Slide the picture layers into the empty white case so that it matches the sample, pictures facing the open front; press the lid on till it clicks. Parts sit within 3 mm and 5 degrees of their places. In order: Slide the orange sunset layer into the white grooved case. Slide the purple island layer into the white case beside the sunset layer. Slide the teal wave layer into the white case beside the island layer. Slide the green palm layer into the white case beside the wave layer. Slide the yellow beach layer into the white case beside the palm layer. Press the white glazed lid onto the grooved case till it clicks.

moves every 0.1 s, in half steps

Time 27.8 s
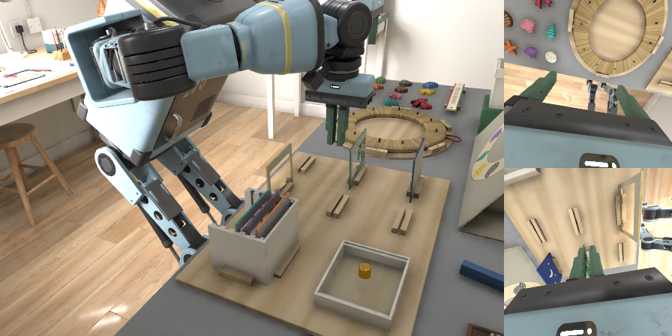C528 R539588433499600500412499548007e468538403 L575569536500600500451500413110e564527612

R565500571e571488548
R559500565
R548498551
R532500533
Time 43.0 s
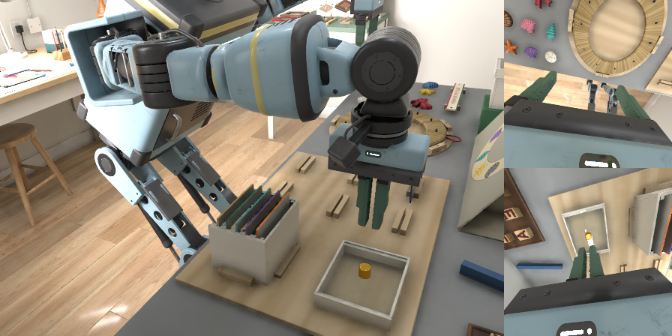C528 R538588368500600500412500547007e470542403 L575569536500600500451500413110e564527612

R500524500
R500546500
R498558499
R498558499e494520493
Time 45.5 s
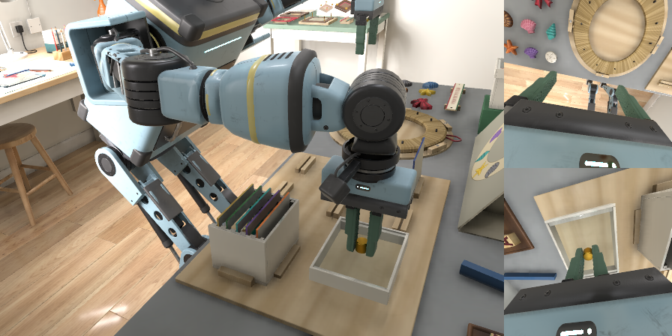C528 R535598370500600500412500547016e465546400 L575569536500600500451500413110e564527612

R443418532
R433426539501500503500
R422442545502500505500
R414460548502500505500e414486483
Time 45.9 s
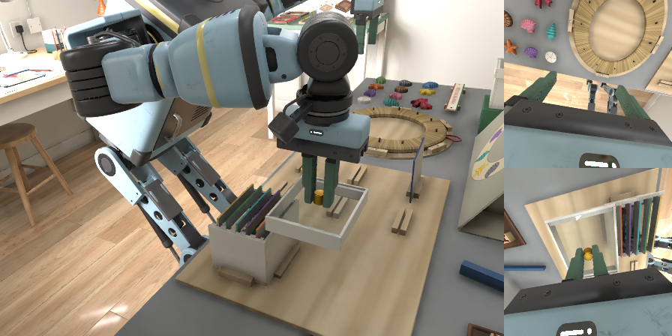C528 R519583378497600499412498547016e448540395 L575569536500600500451500413110e564527612

R408480552502500505500e408492487
R410496553
R422508545500500504500
R442514534
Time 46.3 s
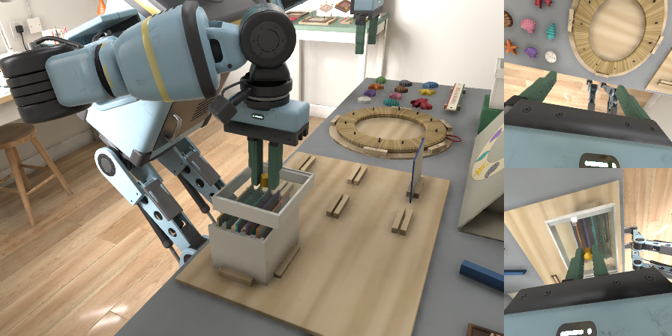C528 R501583388495600499412496547016e429541392 L575569536500600500451500413110e564527612

R470518520
R491518507
R500512500502500501500
hold
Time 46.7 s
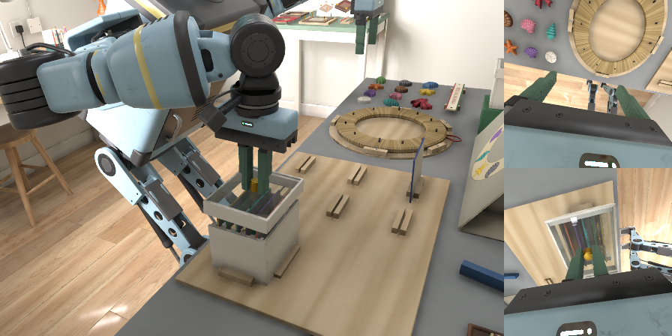C528 R499586390495600500412495547016e425543392 L575569536500600500451500413110e564527612

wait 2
R498502499
R497506497
R499512497
R501516498
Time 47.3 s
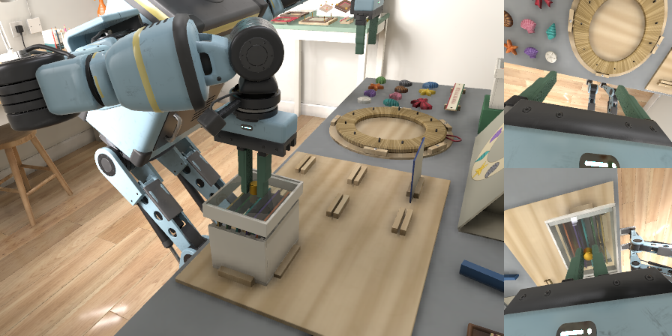C528 R498587389495600500412495547016e424543392 L575569536500600500451500413110e564527612

R500514500
R499510502500502500500
R497512501
R496512500
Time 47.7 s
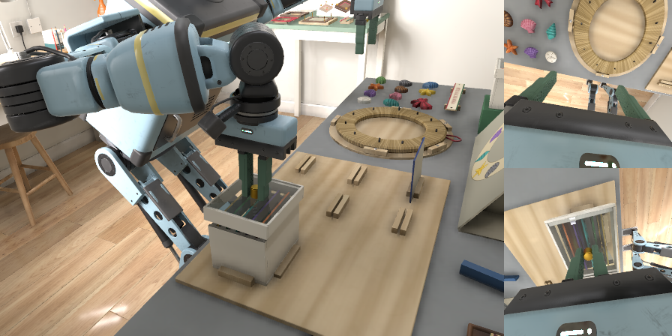C528 R499588389495600498412497547016e424544392 L575569537500600500451500413110e564527612

R496516500504500495500
R496520500506500492500
R496520498
hold
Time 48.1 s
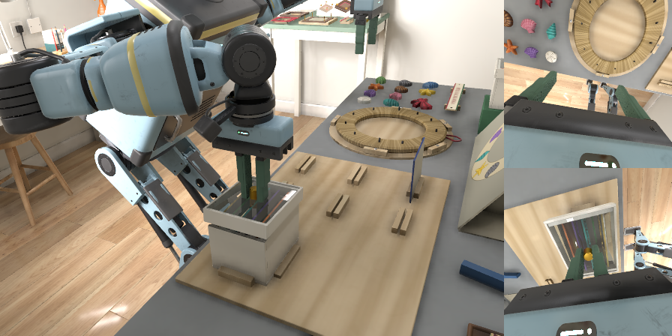C528 R498589390499600498412500547016e422544392 L575569537500600500451500413110e564527612

R496518498
hold
R496514498
R498500499503500499500
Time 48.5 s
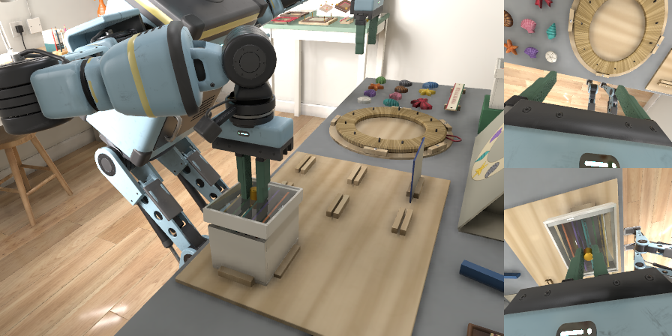C528 R498589390499600498412500547016e422544392 L575569537500600500451500413110e564527612

R500486500
R501476498508502501500
R502476501514502502500
R500488500512500503500
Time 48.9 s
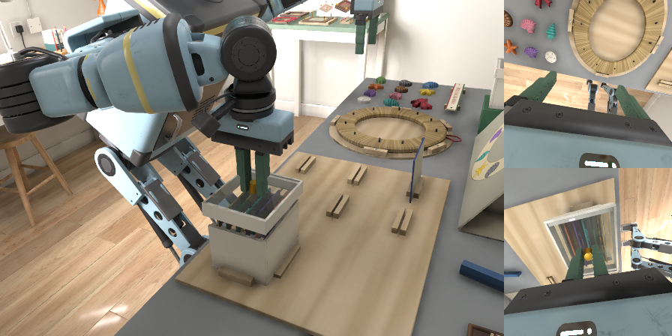C528 R498585389499600504412497547016e423544392 L575569536500600500451500413110e564527612

R501502498504500502500
hold
hold
hold
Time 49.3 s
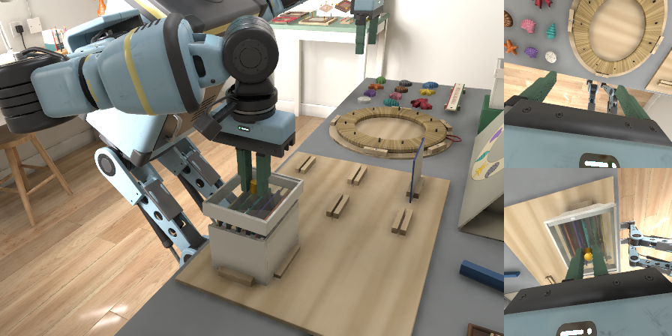C528 R498586389498600506412495547016e423544392 L575569536500600500451500413110e564527612

R498510499
R498520499497500501500
R499516502
R501508503
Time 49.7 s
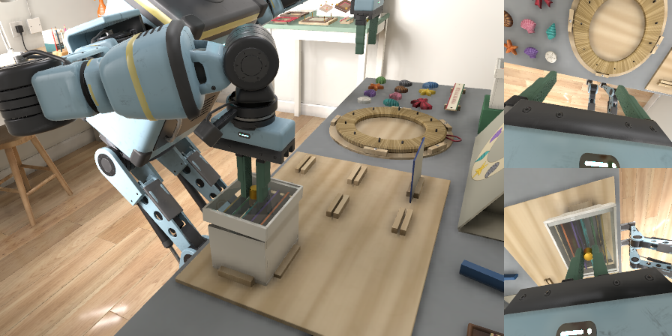C528 R498589389497600505412495547016e423545392 L575569536500600500451500413110e564527612

R500506500
R496506498
R496510498501500494500
R498512499502500490500
